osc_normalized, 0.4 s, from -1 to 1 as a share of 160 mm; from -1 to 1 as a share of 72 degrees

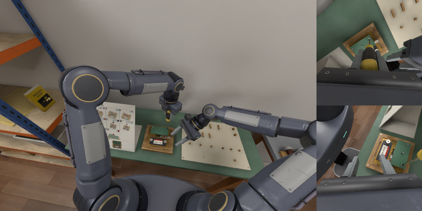R 346 -38 1016, -31 64 -70, 90 44 0, 52. L 449 10 1073, 1 0 -100, -62 -79 -1, 29. Base. Camera 51 10 1590, 66 10 -74, 14 -99 0

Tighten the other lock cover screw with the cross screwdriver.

[0.000, 0.002, 0.000, 0.000, 0.000, 0.000, 0.05, 0.002, 0.001, -0.001, -0.006, -0.004, -0.617, 1.00, 0.000, 0.000, 0.000]
